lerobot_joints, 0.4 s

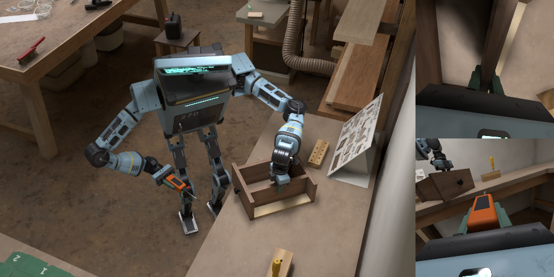R joints 67 62 -123 123 -90 -78 -53, 322 -210 789, 90 42 3, 43 -90 -2, 42. L joints 107 30 -81 76 80 -91 -49, 604 192 875, 0 -1 -100, 100 -8 0, 18. Torso joints 398. Base. Camera 1645 -465 2312, -70 23 -68, 35 93 -5
{"right_j1.pos": 66.7, "right_j2.pos": 61.8, "right_j3.pos": -123.4, "right_j4.pos": 123.5, "right_j5.pos": -90.0, "right_j6.pos": -78.0, "right_j7.pos": -53.4, "right_grip.pos": 38, "left_j1.pos": 107.0, "left_j2.pos": 29.5, "left_j3.pos": -80.6, "left_j4.pos": 75.5, "left_j5.pos": 80.3, "left_j6.pos": -91.4, "left_j7.pos": -49.4, "left_grip.pos": 16, "t1.pos": 398.4, "forward.pos": 0.0, "left.pos": 0.0, "turn_left.pos": 0.0}

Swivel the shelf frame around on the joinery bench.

{"right_j1.pos": 66.7, "right_j2.pos": 61.8, "right_j3.pos": -123.5, "right_j4.pos": 123.6, "right_j5.pos": -90.3, "right_j6.pos": -78.1, "right_j7.pos": -53.4, "right_grip.pos": 29, "left_j1.pos": 108.3, "left_j2.pos": 27.8, "left_j3.pos": -82.5, "left_j4.pos": 77.1, "left_j5.pos": 81.2, "left_j6.pos": -90.5, "left_j7.pos": -69.8, "left_grip.pos": 0, "t1.pos": 398.0, "forward.pos": 0.0, "left.pos": 0.0, "turn_left.pos": 0.0}
